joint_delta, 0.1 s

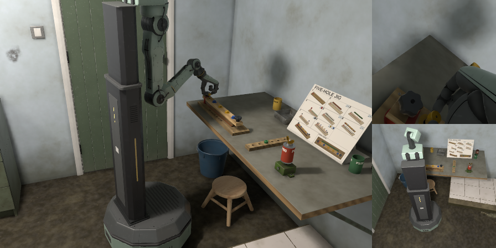R joints -12 -7 127 -15 -84 20, 506 58 89, 3 -2 -100, 98 -19 3, 6, tips 22 37 128, 24 72 131, 8 54 76, -13 52 68. Torso joints 693. Base. Camera -721 -1588 854, 48 76 -43, 85 -53 2

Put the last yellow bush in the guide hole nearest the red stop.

R500499500501502501494t501505498i501494496m500499501r500500500 B500500500
